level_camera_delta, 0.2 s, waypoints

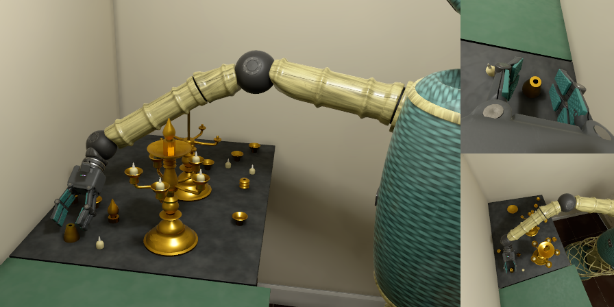R -392 717 1120, -21 58 -79, -96 1 26, 61. Camera 772, 1 42 91, 100 -3 0

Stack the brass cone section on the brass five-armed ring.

R499519495500500500500
